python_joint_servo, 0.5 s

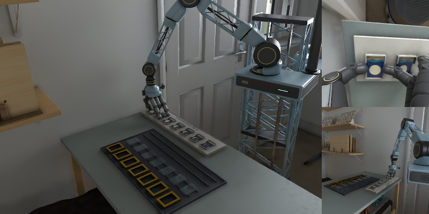R joints 69 51 8 104 -9 28 -132, 359 -564 27, 2 5 -100, 25 97 6, 36, tips 0 -31 158, 30 115 164, 0 28 160, -30 116 164. Torso joints 578. Base. Camera 1634 594 882, -68 -59 -43, -64 77 -3
arm.servo_j([1.210, 0.889, 0.143, 1.818, -0.153, 0.484, -2.296])
arm.gripper.move(0.036)
arm.move_thumb(0.000, -0.031, 0.158)
arm.move_index(0.030, 0.115, 0.164)
arm.move_middle(0.000, 0.028, 0.160)
arm.move_ring(-0.030, 0.116, 0.164)
torso.move(0.578)
base.move(0.000, 0.000, 0.000)

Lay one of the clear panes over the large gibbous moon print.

arm.servo_j([1.127, 0.827, 0.151, 1.816, -0.138, 0.540, -2.216])
arm.gripper.move(0.043)
arm.move_thumb(0.000, -0.034, 0.158)
arm.move_index(0.030, 0.122, 0.159)
arm.move_middle(0.000, 0.032, 0.160)
arm.move_ring(-0.030, 0.122, 0.159)
